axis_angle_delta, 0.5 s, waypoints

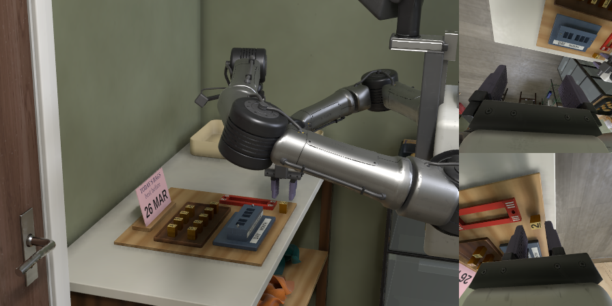R 456 -311 65, 0 0 -100, -100 2 0, 34. L 479 3 297, 0 0 -100, 0 -100 0, 94. Camera 91 1529 815, 25 -91 -32, -96 -27 1

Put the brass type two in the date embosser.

right position: -0.1 -0.9 -0.4; rotation: -0.06 -0.12 -0.99 0.4
left position: 0.0 0.0 0.0
